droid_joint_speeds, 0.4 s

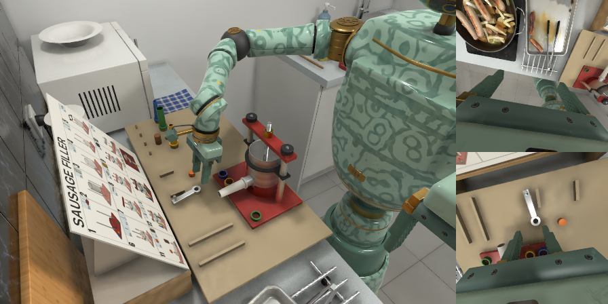R joints 89 40 -93 92 -129 91 26, 536 -201 135, 19 3 -98, 3 -100 -2, 41. L joints 136 46 -114 81 163 -128 77, 477 324 412, 0 0 -100, 0 -100 0, 110. Torso joints 417. Base. Camera 741 335 730, -35 -65 -67, -88 48 -1

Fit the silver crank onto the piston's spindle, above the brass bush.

[-0.11, -0.03, -0.04, -0.14, -0.01, -0.17, -0.21, 0.62, 0.00, 0.00, 0.00, 0.00, 0.00, 0.00, 0.00, 0.00, 0.000, 0.000, 0.000, 0.000]
